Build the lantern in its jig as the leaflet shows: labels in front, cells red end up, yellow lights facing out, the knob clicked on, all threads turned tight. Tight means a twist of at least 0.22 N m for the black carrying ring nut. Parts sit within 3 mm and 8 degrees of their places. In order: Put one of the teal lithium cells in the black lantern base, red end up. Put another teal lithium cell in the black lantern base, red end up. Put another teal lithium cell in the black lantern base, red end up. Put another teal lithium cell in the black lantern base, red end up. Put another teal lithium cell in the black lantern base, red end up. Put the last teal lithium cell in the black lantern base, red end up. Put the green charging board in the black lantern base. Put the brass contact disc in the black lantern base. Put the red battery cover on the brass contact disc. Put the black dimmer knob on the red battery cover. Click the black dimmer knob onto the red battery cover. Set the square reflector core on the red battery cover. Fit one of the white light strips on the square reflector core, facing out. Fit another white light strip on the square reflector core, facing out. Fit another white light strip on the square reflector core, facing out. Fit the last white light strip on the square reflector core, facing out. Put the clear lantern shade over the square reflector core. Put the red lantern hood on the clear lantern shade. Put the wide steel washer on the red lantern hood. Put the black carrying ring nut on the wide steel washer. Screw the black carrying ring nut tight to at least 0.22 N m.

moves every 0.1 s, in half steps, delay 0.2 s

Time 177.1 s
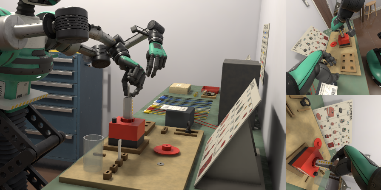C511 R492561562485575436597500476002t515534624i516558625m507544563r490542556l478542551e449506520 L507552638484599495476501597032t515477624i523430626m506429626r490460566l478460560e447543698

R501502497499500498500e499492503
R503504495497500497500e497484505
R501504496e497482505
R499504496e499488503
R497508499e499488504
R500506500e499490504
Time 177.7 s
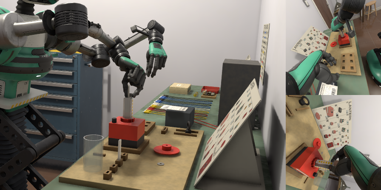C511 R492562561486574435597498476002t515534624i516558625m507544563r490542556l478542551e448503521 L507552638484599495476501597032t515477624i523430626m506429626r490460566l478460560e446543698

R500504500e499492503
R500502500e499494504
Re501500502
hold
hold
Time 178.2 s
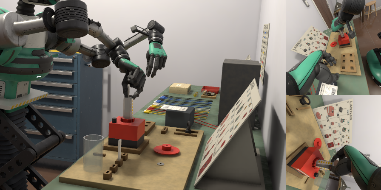C511 R492563561486574435597498476002t515534624i516558625m507544563r490542556l478542551e448501522 L507552638484599495476501597032t515477624i523430626m506429626r490460566l478460560e447543698

hold
hold
R497504499502500499500
R497508499503500497500
R497510497505500496500
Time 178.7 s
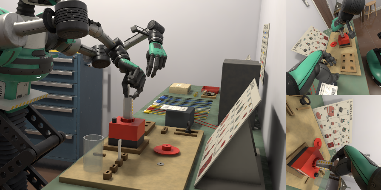C511 R492563561486574435597498476002t515534624i516558625m507544563r490542556l478542551e448502522 L507552638484599495476501597032t515477624i523430626m506429626r490460566l478460560e447543698

R499508496
hold
hold
hold
Rt501506498i501494498
Rt499500500i500499500
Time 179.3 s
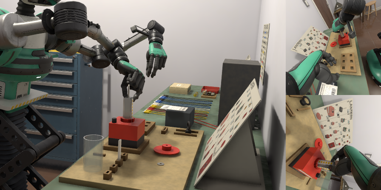C511 R492565561487576437597497476002t515534624i516558625m507544563r490542556l478542551e448503520 L507552638484599495476501597032t515477624i523430626m506429626r490460566l478460560e447543698

Rt500499500i500501500
Rt500498500i500502500
Ri500502500
Rt501498500i500502500
Rt500498500
Rt500499500i499502500m500501504r500500503l500498504
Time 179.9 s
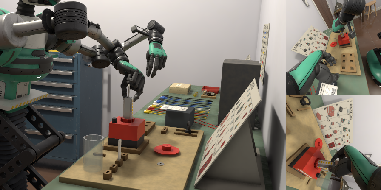C511 R492565561487576437597497476006t515532624i516561626m507544563r490542556l478542551e448503520 L507552638484599495476501597032t515477624i523430626m506429626r490460566l478460560e447543698

R498494501m500499504r500499503l500499503
R500486500m500499508r500498507l501498506e496482499
R500474500r500500504l500500503e491462505
R500464500m500501504r500500503l500500503e490456508
R499446498502504499500m500500502r500500502l500500502e487458498 Le499496503
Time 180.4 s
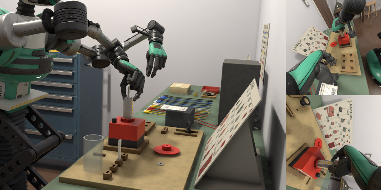C511 R492564561487576437597497476008t515530624i515564626m507543568r490541560l478540555e448501520 L507552638484599495476501597032t515477624i523430626m506429626r490460566l478460560e447543698

R497430490504508499500m500500502r500499503e479446494
R500426468510524492500r500500502e470434486
R497450440522550482500m500500502r500500502l501500501e468450466
R494482416531570477500e467468450
R493504406534578476500e462468449
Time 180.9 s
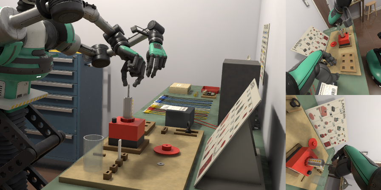C511 R492550558485579440595496470008t515530624i515564626m507543573r490540565l478540558e443488520 L507552638484599495476501597032t515477624i523430626m506429626r490460566l478460560e446543699

R494514403531580473500l500499501e463478445
R490526404528580470500e469504436
R489538407522578465500e473524431
R487550408517578463500e471530431
R487556408512580460500e475532441
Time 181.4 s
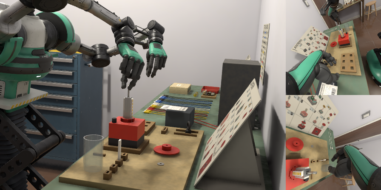C511 R490551537478595478556494417008t515530624i515564626m507543574r490540566l479539560e434483505 L507552638484599495476501597032t515477624i523430626m506429626r490460566l478460560e446542699

R486564410508580460500e476536447
R487572422505570465500e481540454
R490582442504552473500e490552461
R493582466503532482500e501548479
R498572486
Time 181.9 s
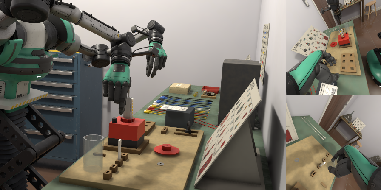C511 R488566516504600497491498400008t515530624i515564626m507543574r490540566l479539560e428491490 L507552638484599495476501597032t515477624i523430626m506429626r490460566l478460560e446543699

R499546498
R498522501
hold
hold
hold
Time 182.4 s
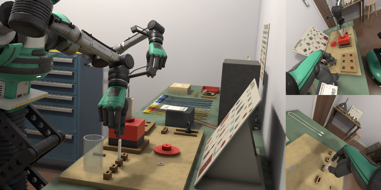C511 R487581511511599497477500403008t515530624i515564626m507543574r490540566l479539560e429500488 L507552638484599495476501597032t515477624i523430626m506429626r490460566l478460560e446543699

hold
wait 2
R500512500t500497500i500502500
R500524500
R500532500t500498500
R500526500
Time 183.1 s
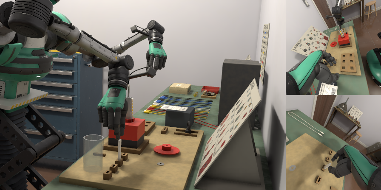C511 R487583511511599498477500403010t515529624i515564626m507543574r490540566l479539560e429500488 L507552638484599495476501597032t515477624i523430626m506429626r490460566l478460560e446543699

R498516501
hold
hold
hold
Rt500503500i500496500
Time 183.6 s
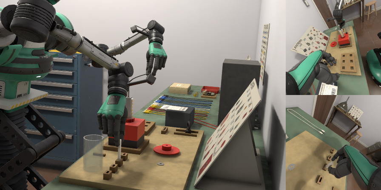C511 R487587511511599497477500403011t515528624i515565626m507543574r490540566l479539560e431503488 L507552638484599495476501597032t515477624i523430626m506429626r490460566l478460560e446543699

Rt500505500i500494500
Rt500505500i501494500
Rt500504500i501493500
Rt500504500i501494500
Rt500502499i500496498
Rt501507498i501493497m500500498r500500498l500501498
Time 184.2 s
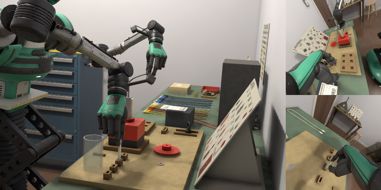C511 R487587511511599498477500403004t515532624i516559626m507543574r490540566l479539560e431503488 L507552638484599495476501597032t515477624i523430626m506429626r490460566l478460560e446543699

Rt501511496i502490495m500500497r500500497l501500497
R500496500t501512496i502490496m500500497l501500497
R500480500t501512496i502489496m500500497r500500497l501500497
R500462500t501511497m500500497r500500497
R501448502500496500500m500500497l500500498
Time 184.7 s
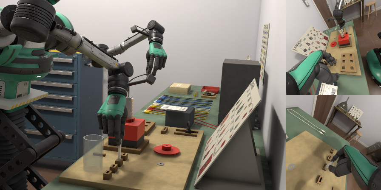C511 R487587511511599498477500403002t515533624i516557625m507543572r491540563l479539557e431503488 L507552638484599495476501597032t515477624i523430626m506429626r490460566l478460560e446543699

R500446506500492500500m500500497r499500497l500500498e486470496
R499446517500478500500e484466497 Le503502497
R499448530499460498500m500500497r500501497l500501498e479466494
R500460544499438498500e475474489
R503460556501424497500m500500497r500501498l500501498e470472486
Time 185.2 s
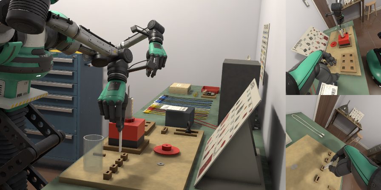C511 R487575513512599498483500401002t515533624i517557625m507544567r490540559l479539554e427496487 L507552638484599495476501597032t515477624i523430626m506429626r490460566l478460560e446542699

R501468561501418497500e470480485
R501468561501416497500e466488479
R501470561501414497500t502511497m500501499r500501499l500501499e463492476
R503470562501414497500e460492473
R503470562503416497500e463498476
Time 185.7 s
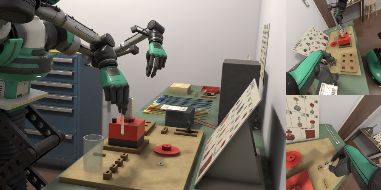C511 R487566527512599506545500411002t515533624i517557625m507544564r490541557l478541552e420491484 L507552638484599495476501597032t515477624i523430626m506429626r490460566l478460560e446543698

R503472562504418499500r499502499e465502476
R505478561504428499500
R506488559504444499500
R508500552502466499500
R509510541502484499500
